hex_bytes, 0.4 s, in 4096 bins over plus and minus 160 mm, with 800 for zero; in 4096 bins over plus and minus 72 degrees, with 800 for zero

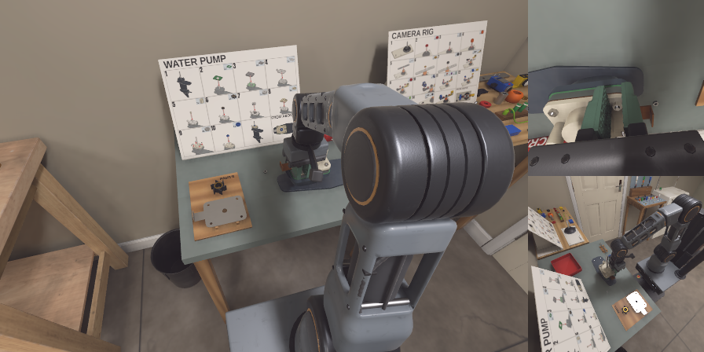R 99 494 453, 0 100 0, -96 0 -30, 16. Base. Head -14 49. Camera 590, 0 75 66, 100 0 0

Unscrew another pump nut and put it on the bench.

7D187E809803808D8DD47800800800800800
